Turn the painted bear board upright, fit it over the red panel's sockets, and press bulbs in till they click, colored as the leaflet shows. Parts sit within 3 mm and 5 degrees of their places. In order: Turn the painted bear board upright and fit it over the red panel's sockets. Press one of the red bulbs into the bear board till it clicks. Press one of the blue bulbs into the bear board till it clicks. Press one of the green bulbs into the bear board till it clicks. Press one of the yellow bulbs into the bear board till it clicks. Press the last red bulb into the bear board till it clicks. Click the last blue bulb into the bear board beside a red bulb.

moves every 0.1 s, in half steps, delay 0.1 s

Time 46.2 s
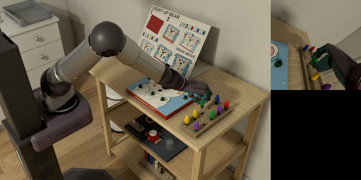C537 R566697486532595500594468510013t514532624i525559625m507560625r490540561l479540555e480596435

R434474618497492515500r500500497l500500498e485454585
R435490614497492515500e495470578
R448508589r500501498l500501498e509490556
R464518560499496509500t503518494i498489496r500501498e517504535
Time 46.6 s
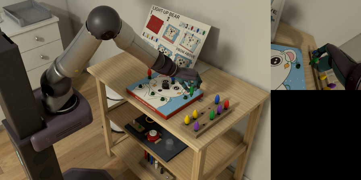C537 R557694503525597500596475514013t514532624i524559626m507560625r490540559l479540553e477589447

R479518532e515508516
R489512515r499501499l500501499e510508507
Rm499493497e506504502
hold
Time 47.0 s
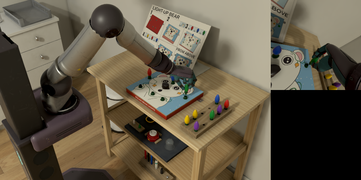C537 R554696509522597500596478516013t514532624i524559626m507560625r490541557l479541552e479589451

Rr500501499
hold
R498500499501500498500
R497504498506500495500
R495508496509500491500
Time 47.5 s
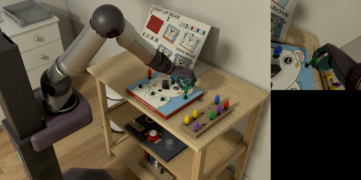C537 R554697509523597500596478516012t514532624i524559626m506560625r490542556l478541551e480590451

R495512496509500491500
R497514498
R497518500
R497520500
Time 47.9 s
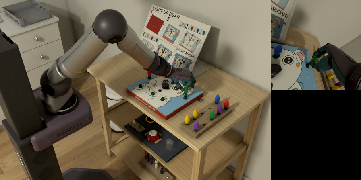C537 R553698509526596504595473515012t514532624i524559626m506560625r490542556l478541551e482592448

hold
R498508499
hold
hold
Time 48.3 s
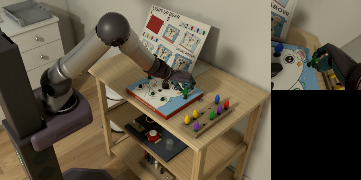C537 R553701509527596504595473515012t514532624i524559626m506560625r490542556l478541551e484594447

Rt504517494i497488495m500494497r500501500
hold
R497500500
R497508500
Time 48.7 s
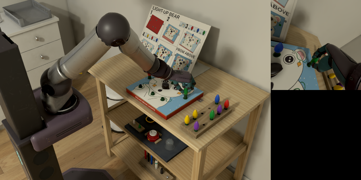C537 R553701509527596504595473515013t515531624i523558625m506559624r490543556l478541551e484595447

R497516500
R498524499t504519494m500495498
R500524500
R498524499t504521493i498487495m500494498
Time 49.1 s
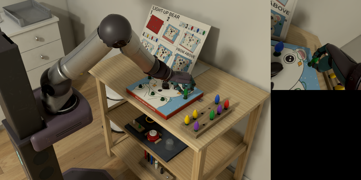C537 R553702509527596504595473515013t515532624i524559625m506559624r490543556l478541551e485596447

R498520499t504523492i497485494m500492497
R498512499t503523491i498487495m499491496
R497504500
R498496499
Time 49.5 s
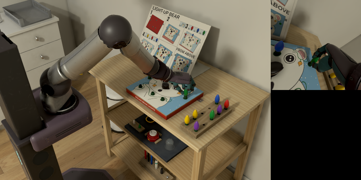C537 R553703509527596504595472514012t515533624i524559625m505560624r490543556l478541551e485596447

R500490500
hold
Rt502519494i497488496m501493497
Rt502517495i497490497m501494498
